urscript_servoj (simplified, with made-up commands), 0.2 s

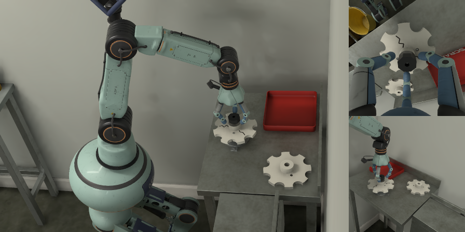R joints -12 0 108 -3 61 -19, 383 76 106, -1 0 -100, 85 52 -1, 57, tips 0 -37 146, 32 18 146, -32 18 146. Torso joints 151. Camera 685 -1325 1425, -26 70 -66, 96 21 -16
servoj([-0.2047, -0.0001, 1.8930, -0.0493, 1.0605, -0.3270])
rq_move(152)
set_thumb([0.000, -0.037, 0.146])
set_index([0.032, 0.018, 0.146])
set_middle([-0.032, 0.018, 0.146])
set_torso([0.151])

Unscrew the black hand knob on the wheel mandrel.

servoj([-0.2072, 0.0026, 1.8893, -0.0541, 1.0673, 0.1576])
set_thumb([0.000, -0.038, 0.146])
set_index([0.032, 0.019, 0.146])
